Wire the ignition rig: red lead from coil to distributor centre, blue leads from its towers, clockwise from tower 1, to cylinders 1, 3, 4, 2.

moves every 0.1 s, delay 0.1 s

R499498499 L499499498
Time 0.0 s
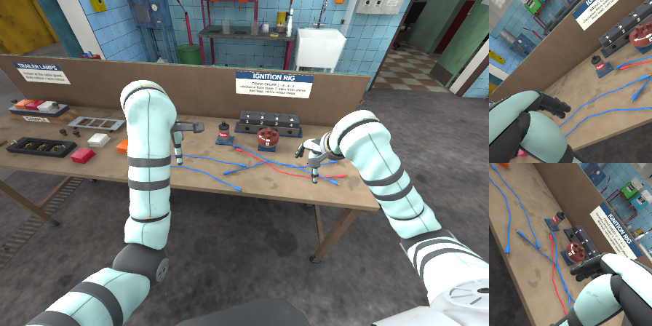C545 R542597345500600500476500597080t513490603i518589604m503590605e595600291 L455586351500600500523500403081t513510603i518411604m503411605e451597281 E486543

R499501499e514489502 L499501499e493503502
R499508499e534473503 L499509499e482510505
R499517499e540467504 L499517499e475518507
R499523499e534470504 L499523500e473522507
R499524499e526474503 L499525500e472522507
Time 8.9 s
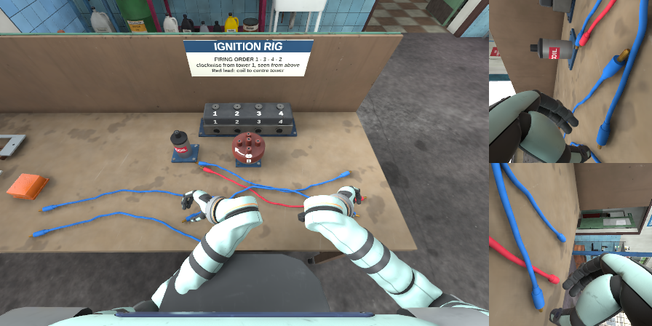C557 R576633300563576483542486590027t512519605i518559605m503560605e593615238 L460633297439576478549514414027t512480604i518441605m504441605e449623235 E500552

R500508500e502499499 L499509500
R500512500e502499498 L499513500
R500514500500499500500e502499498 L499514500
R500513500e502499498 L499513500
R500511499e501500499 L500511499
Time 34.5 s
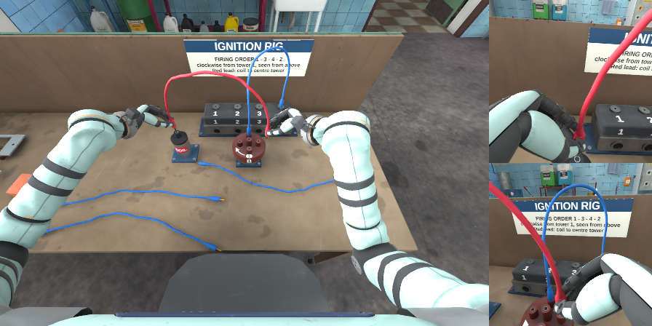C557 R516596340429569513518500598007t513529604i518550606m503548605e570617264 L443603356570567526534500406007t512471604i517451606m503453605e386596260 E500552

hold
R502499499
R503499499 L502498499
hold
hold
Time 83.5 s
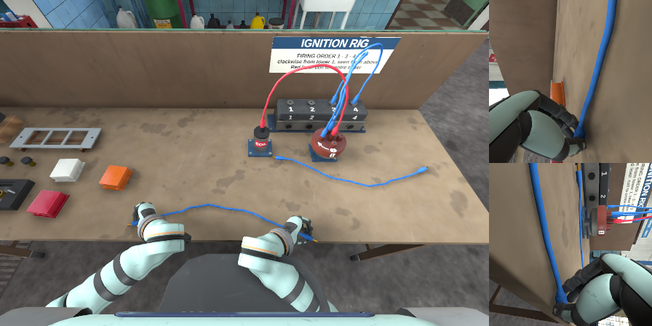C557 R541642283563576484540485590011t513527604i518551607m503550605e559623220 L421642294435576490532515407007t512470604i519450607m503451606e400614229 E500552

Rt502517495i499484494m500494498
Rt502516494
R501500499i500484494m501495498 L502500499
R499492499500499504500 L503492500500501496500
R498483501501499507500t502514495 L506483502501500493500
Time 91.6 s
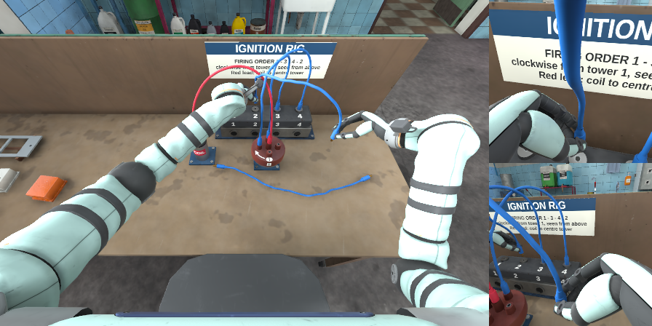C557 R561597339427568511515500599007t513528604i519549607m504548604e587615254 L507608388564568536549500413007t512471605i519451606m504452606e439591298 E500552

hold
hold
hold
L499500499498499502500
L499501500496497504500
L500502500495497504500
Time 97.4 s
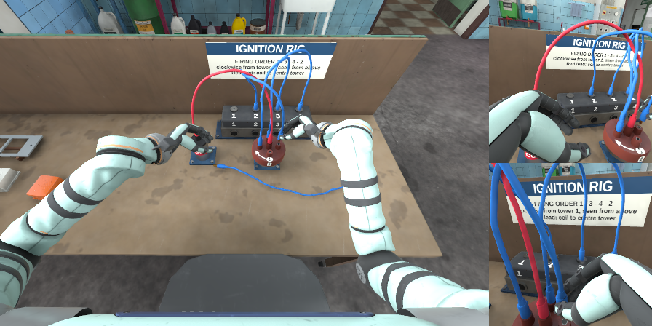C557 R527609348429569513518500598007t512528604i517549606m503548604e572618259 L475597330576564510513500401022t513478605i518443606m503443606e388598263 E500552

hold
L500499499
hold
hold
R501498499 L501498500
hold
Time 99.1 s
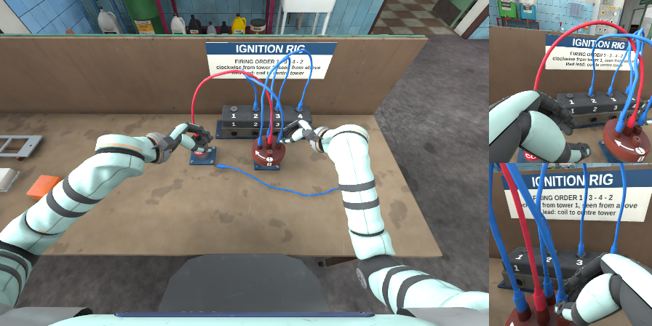C557 R527613348430570513518500598007t512528604i517549606m503547604e572619257 L475597330576564510513500401022t513478605i518443606m503443606e388598263 E500552

Rt501516494i500489496m501494497 L501499499
Rt502517494i500488496
R500500499t502521492i499486495m501492496
R500502499t503527487i498481492m501490495
R500504499t503528486i498481491m501490494
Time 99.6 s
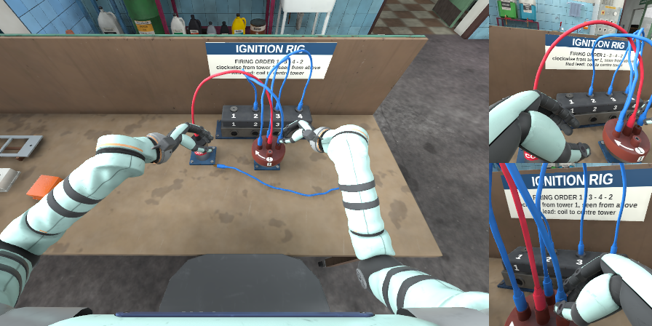C557 R528613348430570513518500598006t513529604i519549606m504548604e572619257 L476597330576564510513500401022t513478605i518443606m503443606e388598263 E500552

R499506499m500489494
R499508499i498480491
R498507499
R498509498
R499510498
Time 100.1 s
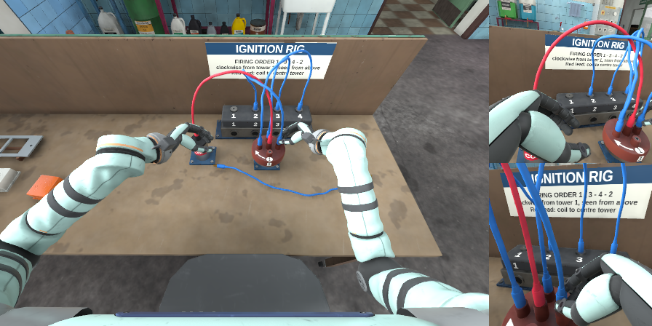C557 R527616348430570514518499598005t514531603i519550607m502548604e572620256 L475597330576564510513500401022t513478605i518443606m503443606e388598263 E500552

R499511498t502524489i497477489m502492497e505500497
R498509499e506500498
hold
hold
hold
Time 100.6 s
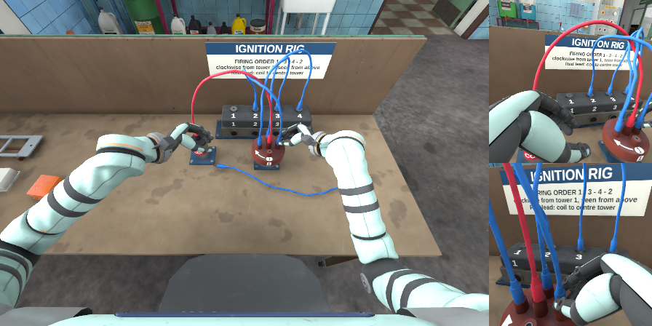C557 R528617348430570514518499598005t516531603i520550607m503548604e574619255 L475597330576564510513500401022t513478605i518443606m503443606e388598264 E500552

R498501499
R498497500
R498496500
hold
hold
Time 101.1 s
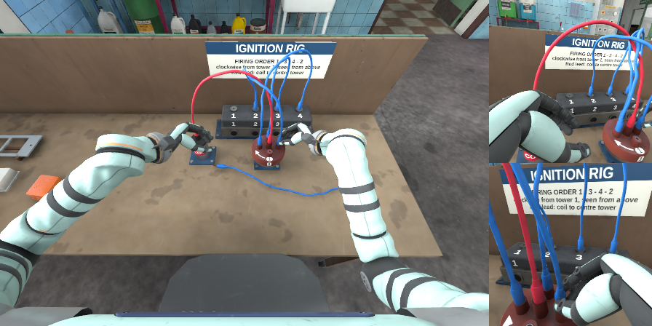C557 R528616348430570513518500598006t514530604i520549606m503547605e574619255 L475597330576564510513500401022t513478605i518443606m503443606e388598263 E500552

R499499499t502520491i497484493m500494497 L500501498501500503500t500501500i500499500m500499500
Rt501507498i499494498m500498499 L501504497501500506500t500502500i500498500m500498500
Rt500499500i500501500m500501500 L503508496501500510500
R500499499t500499500i500501500 L504512495501501514500
R507495498t500498500i500501500m500502500 L505513495501501516500
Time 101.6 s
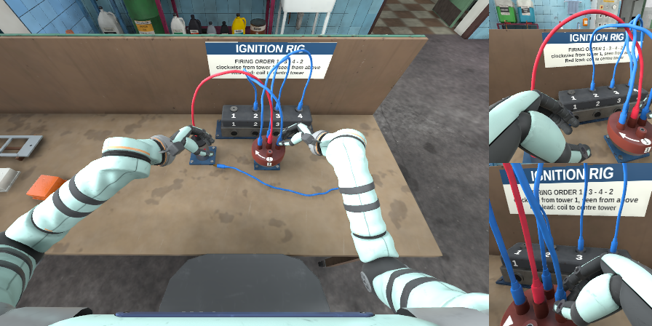C557 R528616348430570513518500598009t514528604i520551607m503548604e574619255 L476601329566575510512503401026t513480605i518441606m503441606e390598266 E500552

R517489496t500498500i500502500m500503500 L505514495501501517500
R528482494501499497500t500495500i500506499m500506500 L506514494501502518500
R535478492501498493500t499495500i499506499m500507500 L506514493501501518500
R536475492502497489500i498504499 L506515493501501518500
R534475491503496485500m500503501 L506515494501501518500
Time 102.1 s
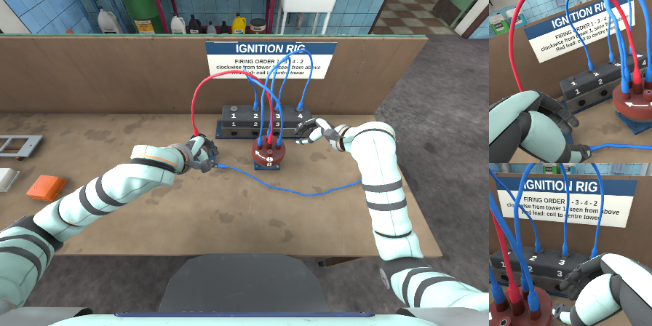C557 R543607345437577513516496599020t514523604i519557606m503555604e587614256 L478611326537592511508509401026t513480605i518441606m503441606e397599273 E500552

R531479489504495482500e529484504 L505515496501501518500
R530484486504495482500t499497501i499502500m500503501e526485499 L504515497501501518500
R530488483503496482500e526486493 L504513499501501517500
R530491481503496482500e525486489 L504512502501501517500
R529494480503495483500t500499500e523488485 L504512506501501518500
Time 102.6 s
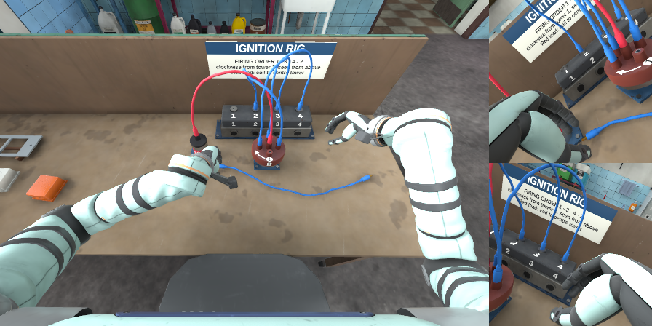C557 R561600337465593515504486599026t513520605i518559605m503559606e602606254 L480620325505599513502513401026t513480605i518441606m503441606e409602279 E500552

R529497481503495482500e520490481 L503511509501502518500e519499513
R529502483503496482500e515492478 L502511511501502517500e518496513
R528507485503496482500e510496475 L502511512502501517500e519496512
R527514487503495482500e505501474 L501511512502501518500e519497512
R527518488503495482500 L501510512501501517500
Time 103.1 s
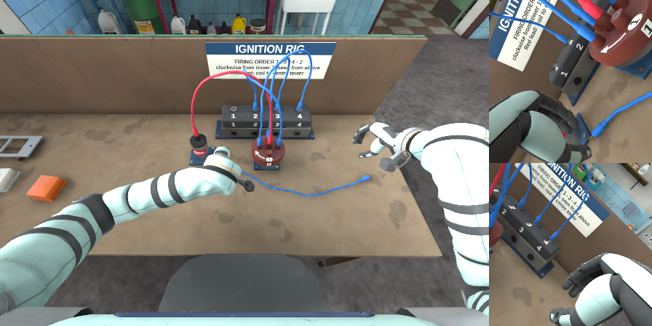C557 R578603328497598519489481598027t513520605i518559605m503559606e609603241 L480627332471594516494515401026t513480605i518441606m503441606e419601286 E500552

R526521489504496482500 L502511513501501517500
R526522490504496482500 L502511513501501517500
R525523491503496482500 L501510512502501516500
R523524493503496482500 L501509510502501514500
R518526496503495482500 L500507507501501511500
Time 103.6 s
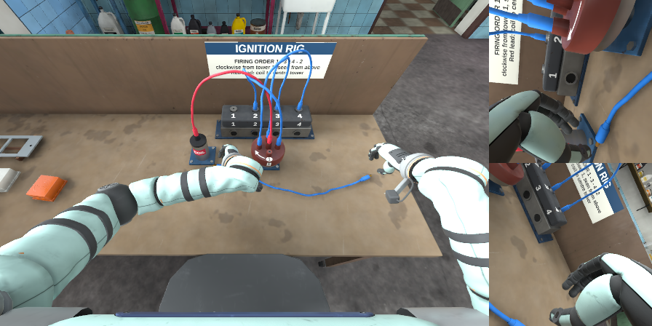C557 R594617324528592526474481595027t513520605i518559605m503559606e608604225 L480633340443580519488515402026t513480605i518441606m503441606e429600290 E500552

R513528500504495482500 L500504505500501508500
R506529504504496482500 L499502503
R500529507503497484500
R498523507502497488500
R498515505502498491500
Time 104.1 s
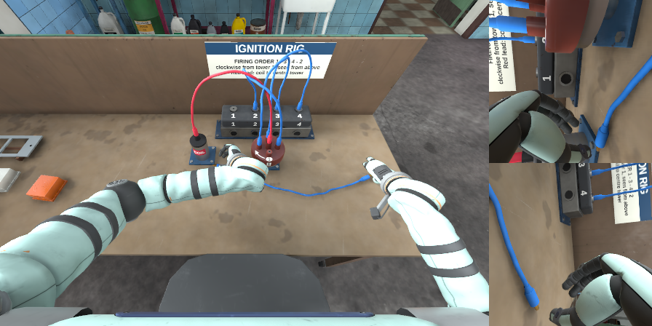C557 R598632327552578534462485591027t513520605i518559605m503559606e603608220 L480634341438576519487514402026t513480605i518441606m503441606e432599291 E500552

R499507502
R499501500
hold
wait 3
R499498500 L499499499
Le499497503
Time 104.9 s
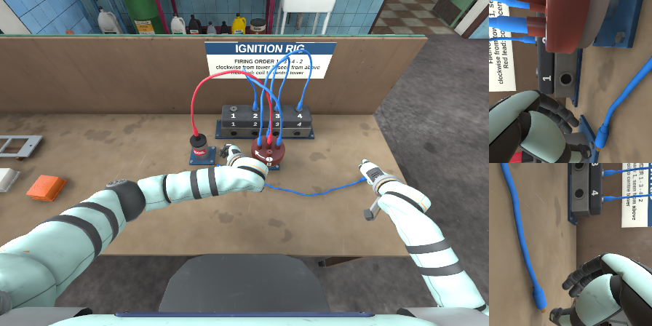C557 R598634328555576535461486591027t513520605i518559605m503559606e601609221 L480634341438576519486514402026t513480605i518441606m503441606e432599291 E500552

R498498499
hold
R499498499
R500499499 L498500499
R500504499500499500500 L498505499
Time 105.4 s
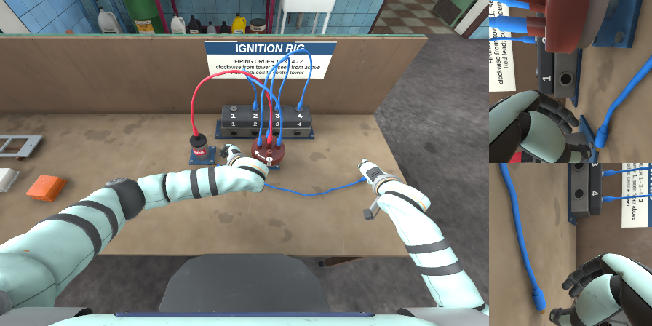C557 R598634328554576535461486591027t513520605i518559605m503559606e601609221 L480634341438576519486514402026t513480605i518441606m503441606e432598292 E500552

R499510499 L498510499
R499512499 L499512499
R499512499500499499500 L499512499
R499511499 L499511499
R499509499 L499510499
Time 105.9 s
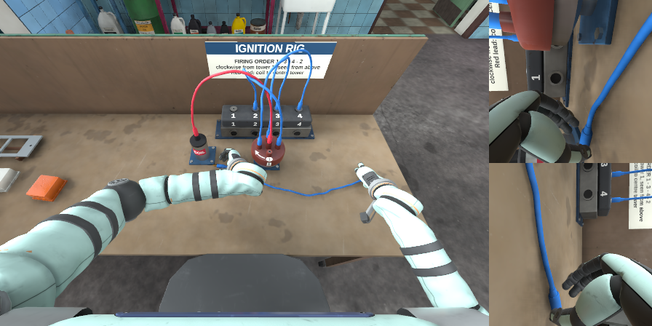C557 R598641328554576536459486590027t513520605i518559605m503559606e600610220 L480641341438576519487514402026t513480605i518441606m503441606e432599292 E500552

R499505499 L499505499
Lt502501500
Rt502499500
Rt502502500i500497500m500496500 Lt503497500i500504500m500503500
Rt502505500i500494500m500494500 Lt502495501i500507500m500506500
Rm500494500 Lt503495500
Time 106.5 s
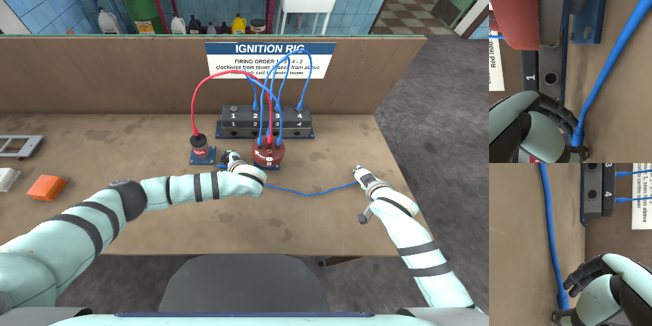C557 R598643328555576536459486590024t510521604i518558606m503557606e599611220 L480643342438576519487514402024t510479604i518442606m503443606e433599292 E500552

Ri500494499m500494499 Lt502495500i500508499m500506500
Rt502504500i500493499m500494499 Lt502494500i500509499m500506500
Rm500494500 Li500509499m500506500
Rt502504500i500494500m500495500 Lt501495500i500509499m500506500
Rt501504500i500494500m500497500 Lt501500499i500509499m500501499
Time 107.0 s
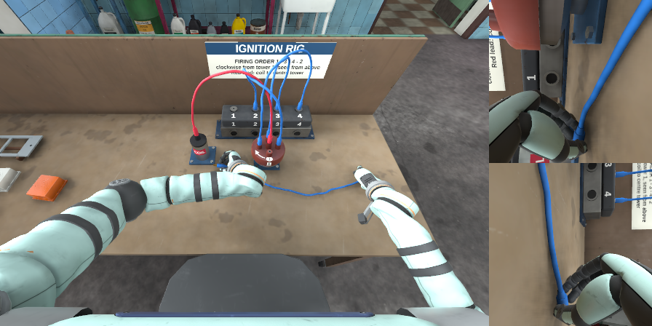C557 R598643328554576537459486590011t511526604i517552606m503548605e599611220 L480642342438576520486514402010t512473605i517448607m503451606e433599292 E500552

Rt501499500i500494500m500501500 Lt501494498i500506498m500502498
Ri500492499 Lt502488496i500509496m500504498
Rt501505499i500495498m501497499 Lt502482494i500513495m500506498
Rt502512496i500492496m501495498 Lt502482494i500514495
Rt502518494i500488495m500493497 Lm501506497
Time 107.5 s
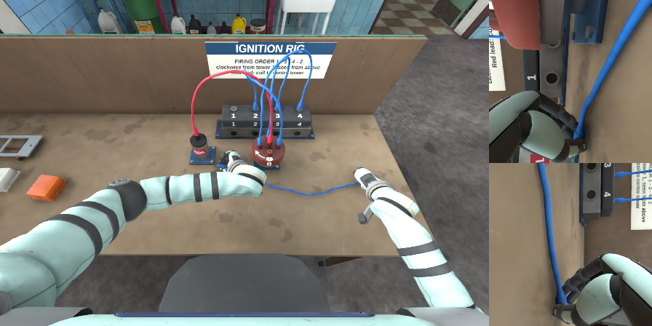C557 R598642328554576537459486590009t512527604i517550606m504547605e599611220 L480642342438576520486514402007t512471604i517450606m503452606e433599292 E500552

Rt502518494 Li499514494
R500499499 L500501497
R499494496499501502500 L501495491500499498500
R497487492499502505500t502516495i499487495m501494497 L502488484501498496500e496507492
R494478488500503507500t502513496i499489496m501495498 L503478478501497493500t502486495i500512496m500506498
